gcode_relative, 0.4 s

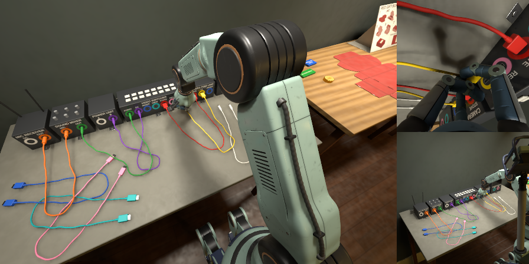R 597 9 40, 30 -4 -95, 95 -4 30, 14, tips 0 29 101, 8 -2 129, -8 -1 129. Base. Camera 48 180 589, 56 -25 -79, -41 -91 0

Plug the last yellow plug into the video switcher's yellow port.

G91 G1 X8.2 Y3.3 Z3.6 A1.0 B0.6 C0.2 S14.0
